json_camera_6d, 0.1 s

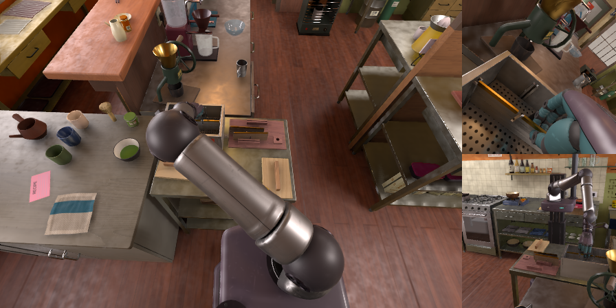R -172 -149 973, 3 45 89, 0 -89 45, 0, tips 16 42 123, 22 56 122, 4 56 125, -10 40 66, -21 39 59. Camera 850, 0 -53 -85
{"arm": {"position": [-0.172, -0.149, 0.973], "rotation": [-1.000, 0.015, 0.024, -0.002, -0.891, 0.454], "gripper": 0.000, "thumb": [0.016, 0.042, 0.123], "index": [0.022, 0.056, 0.122], "middle": [0.004, 0.056, 0.125], "ring": [-0.010, 0.040, 0.066], "little": [-0.021, 0.039, 0.059]}}

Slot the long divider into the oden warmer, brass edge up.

{"arm": {"position": [-0.171, -0.149, 0.972], "rotation": [-1.000, 0.015, 0.025, -0.002, -0.891, 0.455], "gripper": 0.001, "thumb": [0.016, 0.040, 0.123], "index": [0.022, 0.059, 0.122], "middle": [0.004, 0.058, 0.125], "ring": [-0.010, 0.040, 0.066], "little": [-0.021, 0.039, 0.059]}}
